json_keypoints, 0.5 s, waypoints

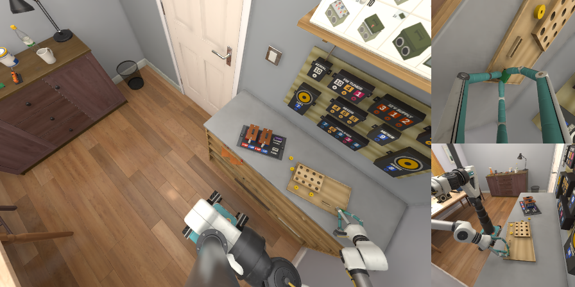R 506 -476 37, 63 17 -75, 75 13 65, 19, tips 0 -11 196, 18 5 198, -17 5 198. Base. Camera 46 26 1045, 31 26 -91, 63 -77 -1
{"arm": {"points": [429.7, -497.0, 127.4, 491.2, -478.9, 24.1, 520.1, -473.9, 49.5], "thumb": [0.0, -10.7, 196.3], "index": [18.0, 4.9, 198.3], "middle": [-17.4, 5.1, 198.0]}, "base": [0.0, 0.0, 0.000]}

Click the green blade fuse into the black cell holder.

{"arm": {"points": [430.0, -497.5, 125.5, 497.1, -478.5, 27.2, 514.7, -475.5, 42.6], "thumb": [0.0, -10.9, 196.2], "index": [4.1, 2.0, 194.4], "middle": [-4.6, 3.1, 194.2]}, "base": [-0.1, -0.1, 0.000]}
